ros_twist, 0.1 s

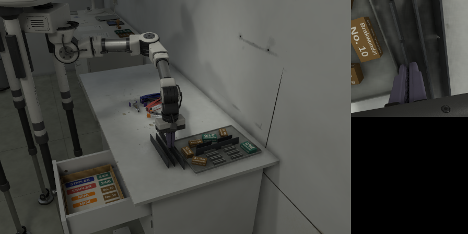R 719 -242 175, 0 0 -100, -88 -47 0, 2. Base. Camera 843 -1331 942, -8 86 -50, 100 9 0

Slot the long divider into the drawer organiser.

twist: {linear: {x: 0.000, y: 0.000, z: 0.050}, angular: {x: 0.00, y: 0.00, z: 0.00}}
gripper: {position: 0.000}
cmd_vel: {linear: {x: 0.000, y: 0.000}, angular: {z: 0.00}}
